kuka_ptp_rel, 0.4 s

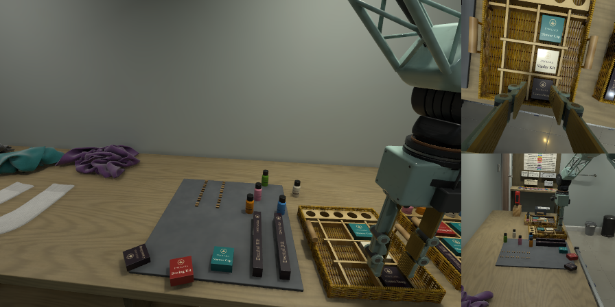R joints 68 52 75 0 52 -72, 386 -872 62, 1 0 -100, 7 -100 0, 52. Torso joints 59. Base. Camera 7 -571 442, 92 9 -39, 10 -99 2

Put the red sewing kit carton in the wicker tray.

PTP_REL {A1 -1.74, A2 -7.06, A3 13.20, A4 0.02, A5 -5.88, A6 -1.63}
GRIP(61.0)
